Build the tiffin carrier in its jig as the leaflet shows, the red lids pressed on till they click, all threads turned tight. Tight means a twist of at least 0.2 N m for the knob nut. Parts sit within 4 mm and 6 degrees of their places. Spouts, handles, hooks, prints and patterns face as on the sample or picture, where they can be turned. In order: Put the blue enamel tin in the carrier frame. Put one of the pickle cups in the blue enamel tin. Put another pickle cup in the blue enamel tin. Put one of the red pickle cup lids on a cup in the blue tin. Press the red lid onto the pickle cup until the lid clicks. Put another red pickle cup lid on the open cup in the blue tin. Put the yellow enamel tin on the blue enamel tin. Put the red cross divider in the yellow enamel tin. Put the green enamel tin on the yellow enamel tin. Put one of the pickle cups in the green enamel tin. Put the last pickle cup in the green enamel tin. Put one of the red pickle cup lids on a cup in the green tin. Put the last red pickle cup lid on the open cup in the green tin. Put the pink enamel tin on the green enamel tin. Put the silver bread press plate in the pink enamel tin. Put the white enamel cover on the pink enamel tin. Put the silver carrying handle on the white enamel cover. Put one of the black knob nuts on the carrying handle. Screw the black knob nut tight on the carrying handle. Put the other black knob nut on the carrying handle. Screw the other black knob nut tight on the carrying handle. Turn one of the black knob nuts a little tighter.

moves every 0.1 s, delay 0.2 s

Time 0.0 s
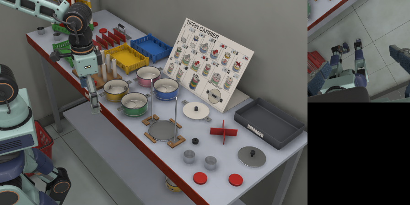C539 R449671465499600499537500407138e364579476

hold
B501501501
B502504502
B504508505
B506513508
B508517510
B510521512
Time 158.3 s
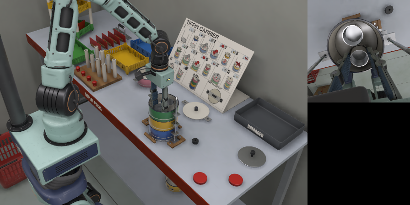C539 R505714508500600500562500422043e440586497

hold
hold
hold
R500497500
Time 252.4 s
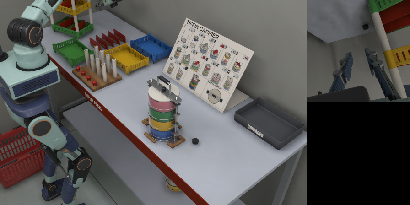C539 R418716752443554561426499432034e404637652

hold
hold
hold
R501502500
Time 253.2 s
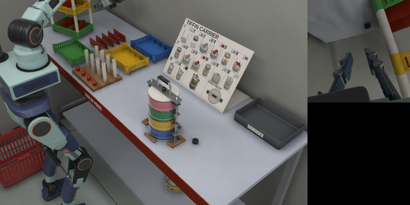C539 R416721755443553562426500432034e403643654

R500524500e501522500
R500521500e501521500
R500519500e500520500
R500519500e500519500
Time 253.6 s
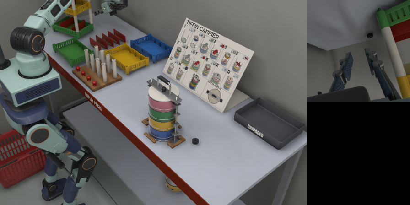C539 R416730755443553562426500432034e403651654

R500519500e500519500
R500517500e500518500
R500513500e499516499
hold
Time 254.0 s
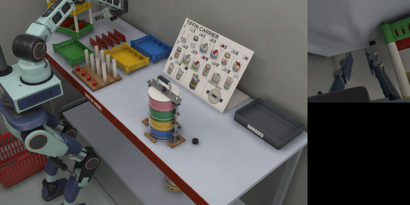C539 R416738755443553562426500432034e403659654

hold
hold
R500502500
hold
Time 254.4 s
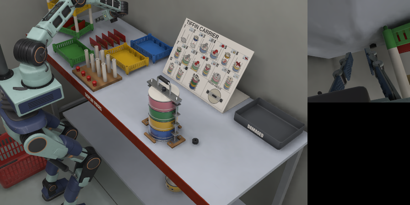C539 R416740755443553562426500432034e403663653

R499501501
R494502505500499500500
R487504510500497500500
R482506514500496500500
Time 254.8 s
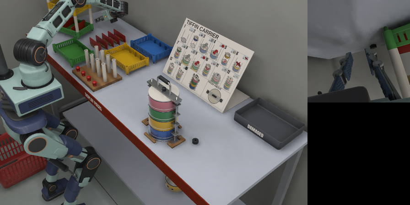C539 R416741756443553562426500432034e403663654

R480506515500496500500
R480506516500496500500
R480506516501496500500
R480506516501496500500
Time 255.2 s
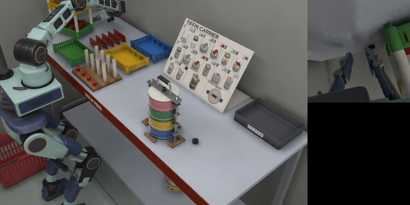C539 R408743762439553559431499428034e402669656

R481505516500496500500
R483504514500497500500
R487504510501498500500
R493502505
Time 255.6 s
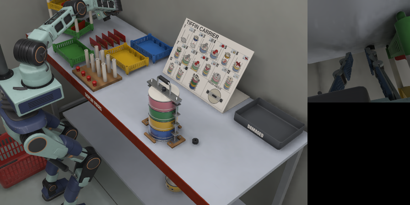C539 R400745769435553555435500424034e401679659

hold
hold
hold
hold
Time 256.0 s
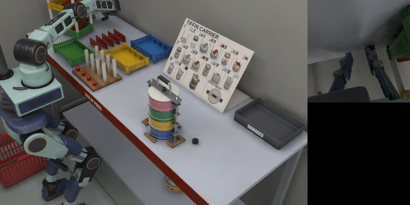C539 R397746771435553554436500423034e400684660

R500500500500500500540
R500500500500500500540
R500500500500500500540
R500500500500500500540
R500500500500500500529
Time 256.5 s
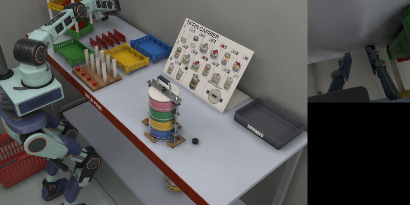C539 R397746771435553554436500423053e400684660

hold
hold
hold
hold
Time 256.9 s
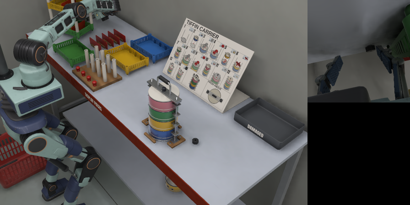C539 R397746771435553554436500423089e400684660

R498501501
R495502502
R493502502
R493502502
R494502504
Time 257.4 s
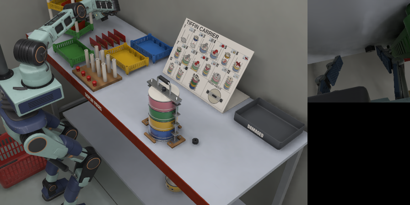C539 R396747771435553554436500423089e400684660

R493503505
R493502505
R494501505
R497502503
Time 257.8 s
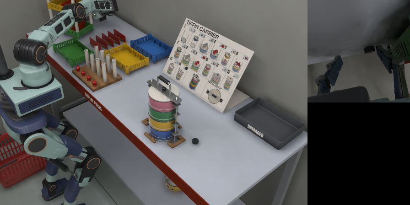C539 R393748773435553554436500423089e398685661

hold
hold
hold
R501499500499500500460
R501498499499500500460
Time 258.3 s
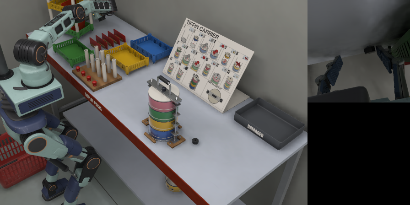C539 R392748774435553554436500423089e398687661

R501498499500500500460
R500499500501500500460
R500500500500500500460
R500500500500500500460
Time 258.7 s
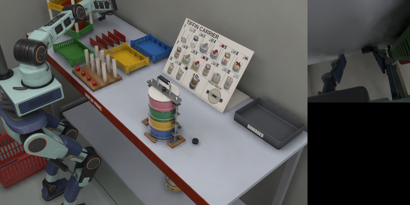C539 R392747774435553554436500423063e398686661

R500500500500500500465
hold
hold
R503494498
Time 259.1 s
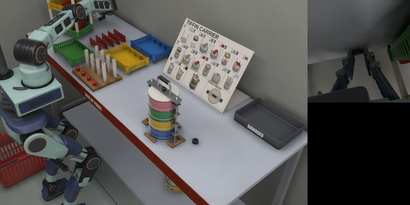C539 R392747774435553554436500423024e398686661

R508488495
R516483489
R523482483
R529481479e510481494
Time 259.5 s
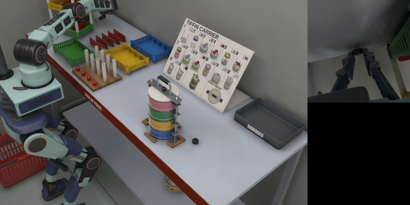C539 R394745773435553554436500423024e398684661

R532480477
R532480476
R532480475
R531482471
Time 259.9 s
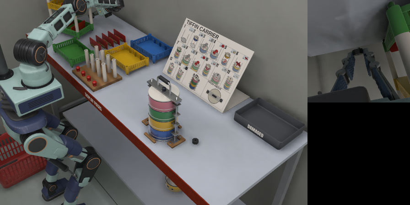C539 R405737765435553554436500423024e402674657

R530483467
R530484462
R528486459e507476485
R527488456500500500500e505477486
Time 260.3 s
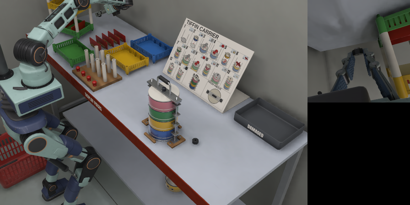C539 R419729752435553555436500423024e408664651

R526489455
R526491454499500500500
R526493453499500500500
R524496452
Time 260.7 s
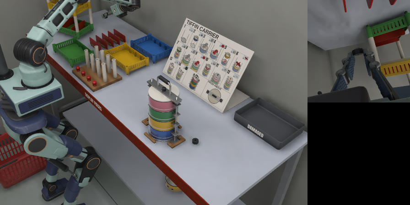C539 R431723733435552555435501424024e411653644

R523498451499500500500
R521499451e508489485
R521500450e508491485
R521501451500500500500e510494484
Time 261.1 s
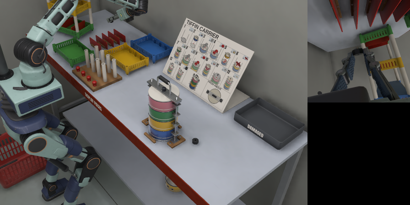C539 R441721712436553556434500425024e415646636

R522501450e512495483
R521500450e513497483
R520501450499500500500e513498483
R520501451499501500500e513499483
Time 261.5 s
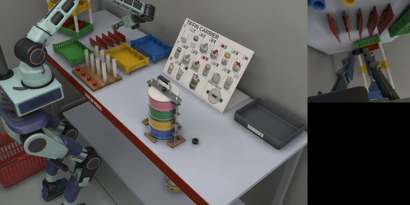C539 R450720690437553557434500425024e419642629

R521500451
R521500451e519500474
R521501451500500500500e520500471
R521500450500501500500e519500468
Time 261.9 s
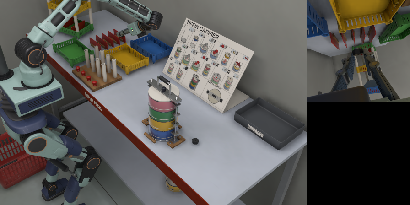C539 R459720668437553557433500426024e425641621

R520501451e518502465
R521500450e518504463
R521500450e517505463
R521500450500501500500e516507465
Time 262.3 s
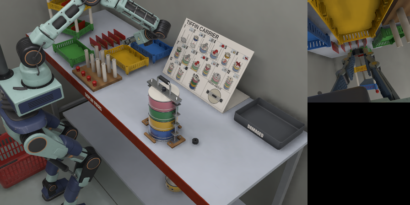C539 R467721647438553558432500427024e433641607

R520502452e515510465
R520508454e516516467
R518515457e515520468
R515524465499501500500e515523474
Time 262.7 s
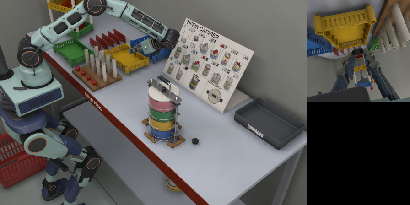C539 R476721625438553558431500427024e441645591

R513531471
R511535476
R509534479
R507526484
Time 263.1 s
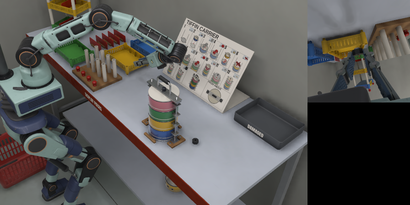C539 R483730609438553559431500428024e447655580

R505517490500500499500
R502508496
hold
hold
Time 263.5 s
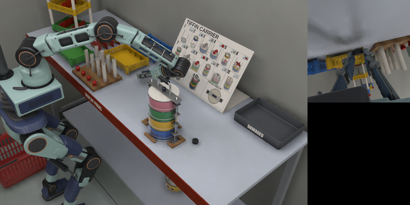C539 R486742601438553559431500428024e452666575

hold
R500500500
R500502500
R500504500
R500506500
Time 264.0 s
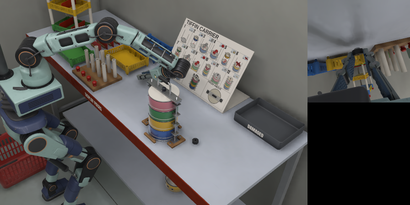C539 R486742601439553558431500428024e451665575

R500506500
R500506500
R500506500
R500506500
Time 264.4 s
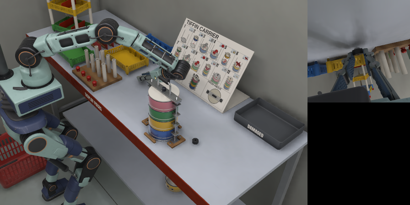C539 R486745601438553558431500428024e452667575

R501505500
R501505500
R500500500
hold
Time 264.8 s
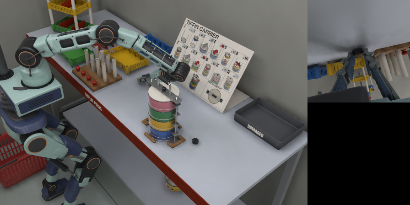C539 R486747601438553558431500427024e452669575

hold
hold
hold
hold
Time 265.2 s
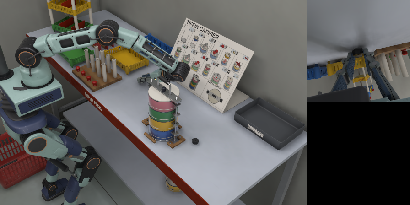C539 R486747601439553558431500428024e452668575

R500500500500500500512
hold
hold
hold
hold
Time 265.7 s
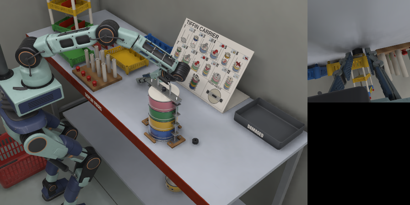C539 R486747601439553558431500428036e452668575

R500500500499500499500
R500499500498500498500
R500499501496500496500
R500499501494500494500
R499498501492500491500
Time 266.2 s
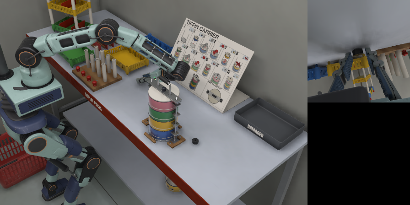C539 R486747601439555558431500428036e452667576

R499498501489500489500
R499498501488500488500
R499498501487500487500
R499498501487500487500
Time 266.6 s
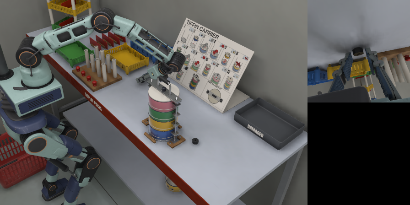C539 R486746602447568551431500428036e447655581

R499498501487500486500
R499499502488500486500
R499500501488500487500
R499501501487500487500
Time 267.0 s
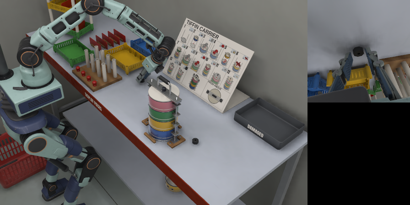C539 R485745602462585536431500428036e437639590

R499501501487500487500
R499502501487500487500
R499502501488500488500
R499501501490500490500
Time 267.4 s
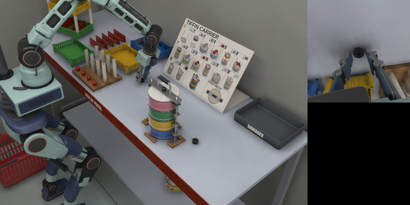C539 R485746603481596519431500428036e426629598

R500501501492500492500
R500501501495500495500
R500501500497500497500
R500501499498500498500
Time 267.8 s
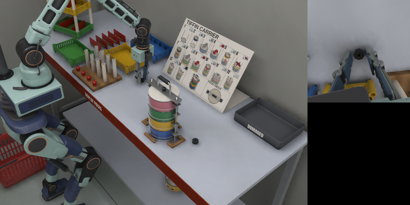C539 R485746603496600504431500428036e416623604

hold
hold
R500500500500500500464
R501500500
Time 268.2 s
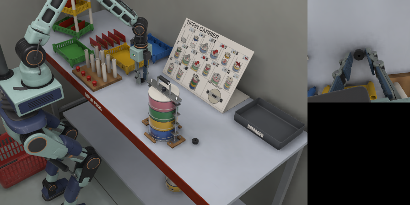C539 R485747603500600500431500428036e415623606

R501500499499500499500
R501500499
hold
hold
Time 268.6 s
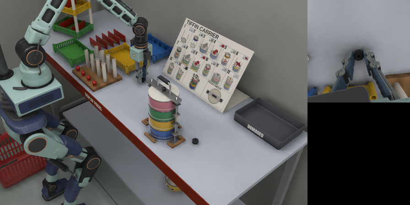C539 R485746603500600500431500428024e414623606

R501496500500497500500
R500492500500493500500
R500486500500489500500
R499481499500485500500
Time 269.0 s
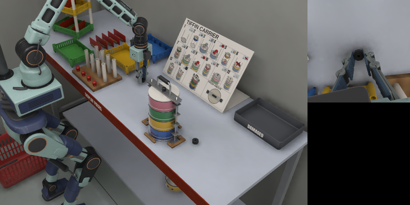C539 R485746603500600499432500426024e414622606

R499478500500482501500
R499477499500481501500
R500476499500481500500
R499476500500481500500
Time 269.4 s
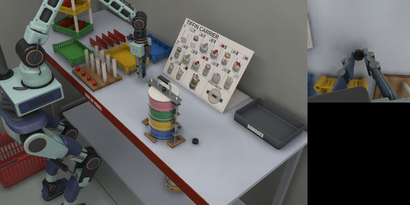C539 R485738603500600500449500414024e411619602

R499477500500481500500
R500477500500481500500
R499477499500482500500
R499477500500481500500
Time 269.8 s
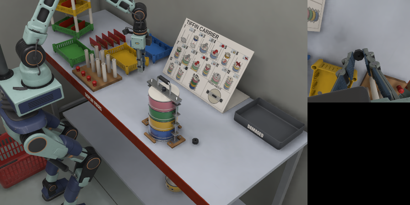C539 R485728602500600500476500403024e407615598

R499477500499481500500
R500476500499481500500
R499477499500482500500
R499478500500482500500
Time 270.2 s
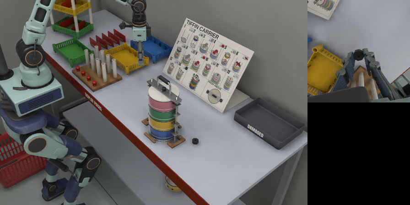C539 R484718602500600500505500400024e403613595

R500477500500481500500
R500477500500481501500
R499476500500481501500
R499477500500481500500
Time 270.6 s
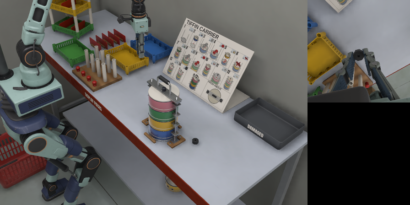C539 R484706602500600500536500407024e400611591

R499477499500481500500
R499477499500481500500
R499477500500482500500
R499477500500482500500
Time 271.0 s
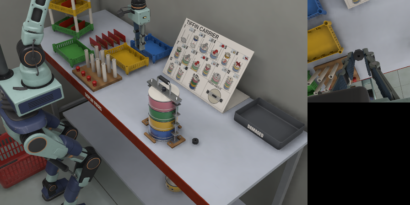C539 R484697602500600500558500419024e398610590

R500477500500481500500
R500477499499481500500
R498478499499481500500
R497480499500481500500
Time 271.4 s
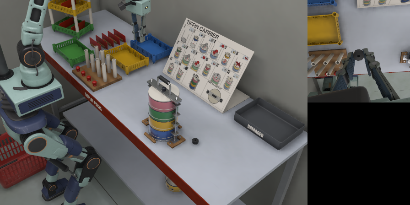C539 R484687602500600500579500438024e397609588

R494483497500481500500
R490488495500482500500
R485493493500482500500
R481498491500481500500
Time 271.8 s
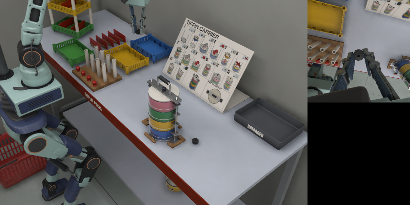C539 R482678601500600500594500467024e394608586

R482502491500482500500
R485505493500484501500
R490506495500489501500
R495505497500493500500
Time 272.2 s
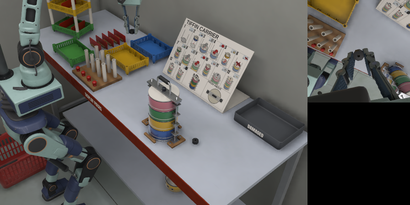C539 R475677598501600500600499491024e387605583

R498503499
R499501500499499500500
hold
R500500501500500500500
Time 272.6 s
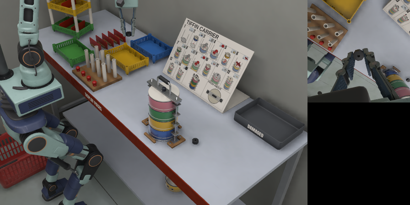C539 R472679596500600500600500502024e385605582

hold
B500498500
B499493500
B498488500
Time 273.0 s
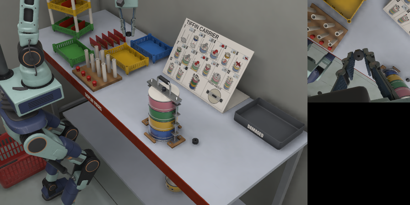C539 R472679596500600500600500503024e385605582

B497483500
B496478500
B495475501
B495472501
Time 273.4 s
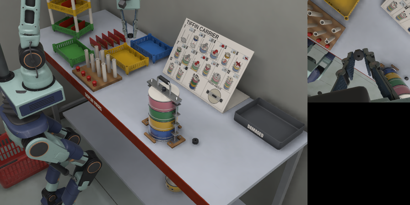C539 R475679591500600499600500503024e387605578

B495468500
B494466500
B494464500
B494464501
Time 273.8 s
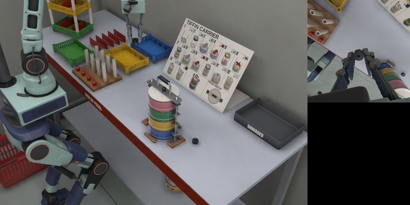C539 R481679580500600500600500503024e393605567

B493463501
B493463501
B494464500
B494466500
